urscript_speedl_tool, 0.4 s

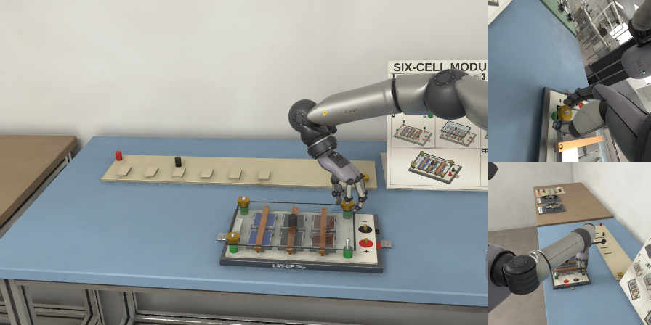R 186 640 1067, 2 100 -2, 72 -3 -70, 32, tips 14 17 105, 19 62 106, 5 61 105, -8 34 55. Base. Camera 694, -2 45 89, 100 5 0

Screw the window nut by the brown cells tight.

speedl(in_tool([-0.006, 0.004, 0.000, 0.00, 0.00, 0.00]), a=5)
rq_move(210)
set_thumb([0.008, -0.003, 0.002])
set_index([0.000, -0.022, 0.000])
set_middle([0.000, -0.014, 0.000])
set_ring([0.000, 0.000, 0.000])
set_base([0.000, 0.000, 0.000])
